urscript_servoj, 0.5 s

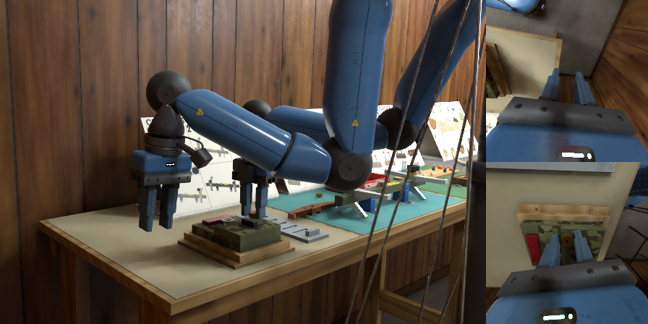R joints -49 18 83 0 -101 -53, 388 132 902, 0 0 -100, -98 -21 0, 30. L joints 50 -6 123 0 -111 -50, 288 462 964, 7 8 -99, 0 100 8, 30. Torso joints 774. Base. Camera -431 922 1226, 72 -67 -18, -67 -74 2
servoj([-0.8469, 0.3065, 1.4513, -0.0003, -1.7551, -0.9324]) # right
rq_move(174) # right
servoj([0.8741, -0.1014, 2.1508, 0.0077, -1.9448, -0.8737]) # left
rq_move(174) # left
set_torso([0.774])
set_base([0.000, 0.000, 0.0000])

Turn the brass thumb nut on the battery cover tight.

servoj([-0.8451, 0.3104, 1.4458, 0.0028, -1.7574, -2.1119]) # right
set_base([0.000, 0.000, -0.0002])
